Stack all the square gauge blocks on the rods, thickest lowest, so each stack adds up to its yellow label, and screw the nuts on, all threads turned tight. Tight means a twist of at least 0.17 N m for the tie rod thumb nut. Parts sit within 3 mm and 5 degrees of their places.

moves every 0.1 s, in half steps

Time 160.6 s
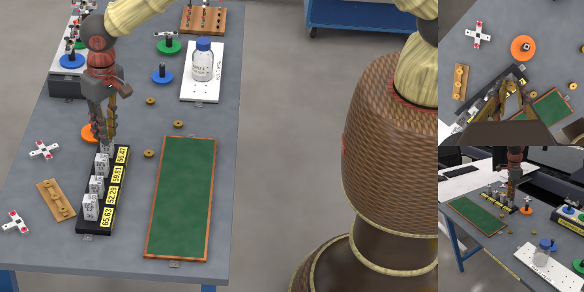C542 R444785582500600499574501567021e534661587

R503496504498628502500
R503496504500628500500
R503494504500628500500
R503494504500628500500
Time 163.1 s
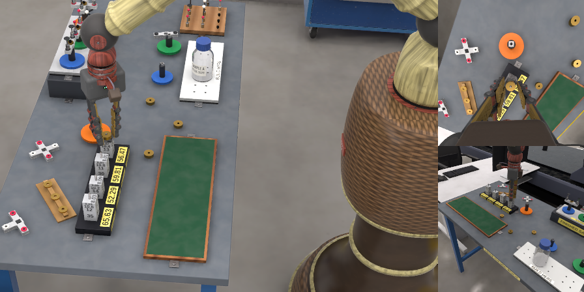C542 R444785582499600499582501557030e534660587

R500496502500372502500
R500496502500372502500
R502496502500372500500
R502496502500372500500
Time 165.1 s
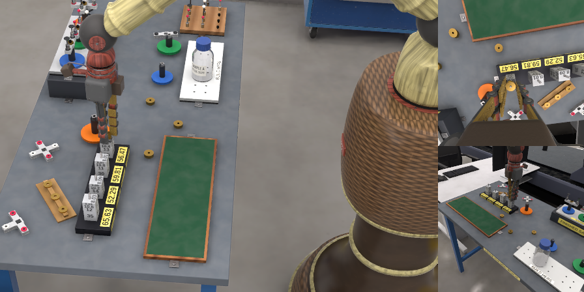C542 R443785582500600500482500402022e533660586

hold
hold
R502496502500550500500
R502496502500598500500
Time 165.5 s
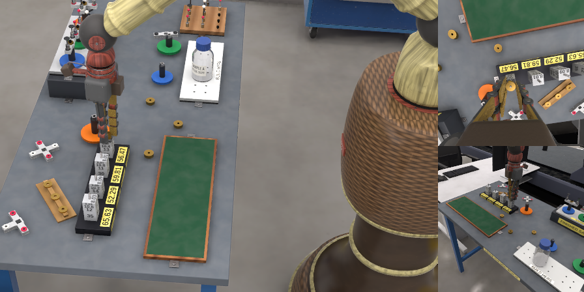C542 R443785582500600500471500404021e533661587

R500496502500626500500
R500496502500628500500
R503496504498628500500
R503496504498628500500
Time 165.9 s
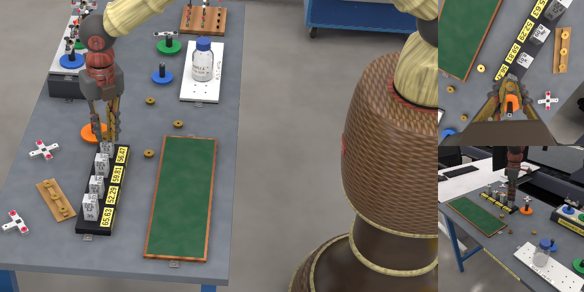C542 R443785582500600499408500461021e533661587

R503494504500628500500
R503494504500628500500
R502494502500628500500
R502494502498628500500
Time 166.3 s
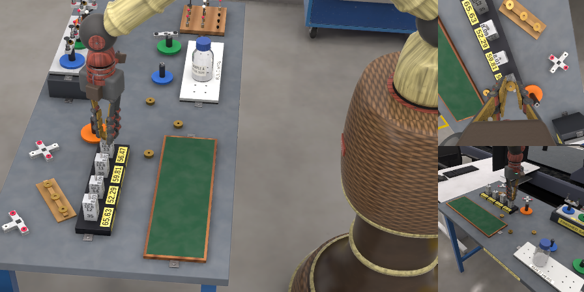C542 R443785582500600499412500548021e534661587

R502494502498628500500
R502494502498628500500
R502494502498628500500
R502494502498628500500
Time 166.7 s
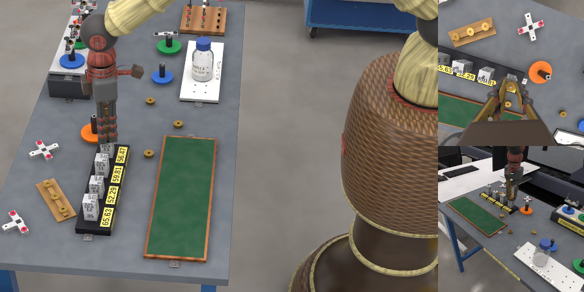C542 R443785582499600499482501598021e534660587

R502494502498628500500
R502494502498628500500
R502494502498628500500
R502494502498628500500
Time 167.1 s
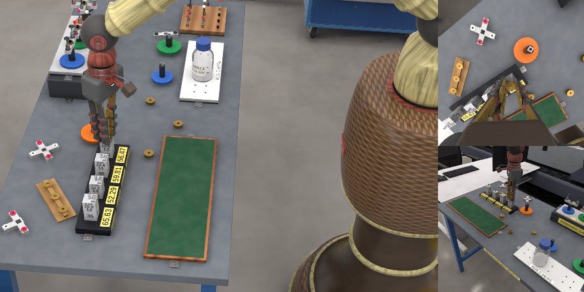C542 R444785582499600500565501576021e534660587

R502494502498628500500
R502494502498630500500
R502494502498630500500
R502494502498628500500
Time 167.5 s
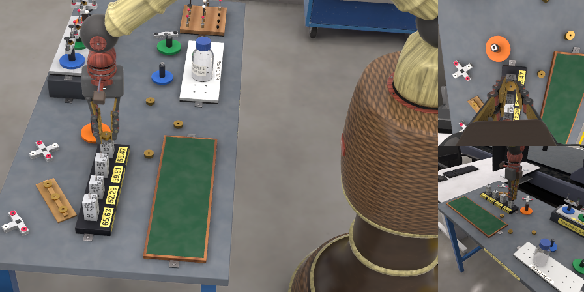C542 R444785582499600499600501495021e534660587

R502494502498628500500
R500494502500628500510
R500494502500628500509
R500494502500620500500
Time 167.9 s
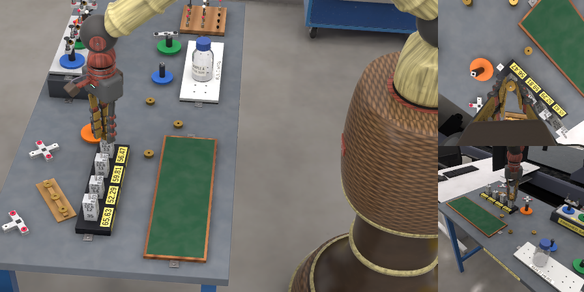C542 R444785582499600500559500419021e534660587

R500494502500578500500
R502492502500532502500
Re488506500
R504498501500500500500
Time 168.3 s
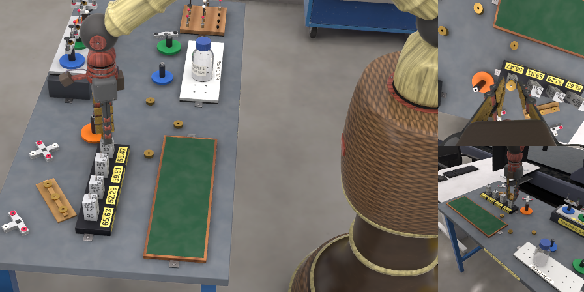C542 R443784582499600500528500404030e534660586

hold
hold
hold
hold
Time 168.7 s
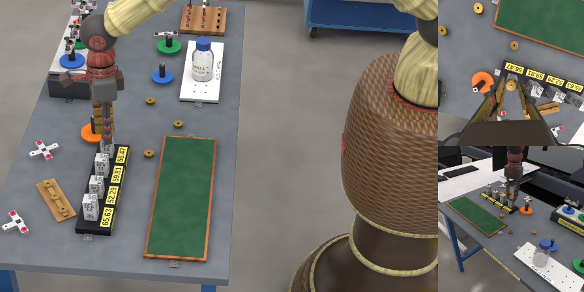C542 R443784582499600500528500404030e533660586

R504496501500450500500
R502496502500400500500
R502496502500374500500
R502496502500372500500
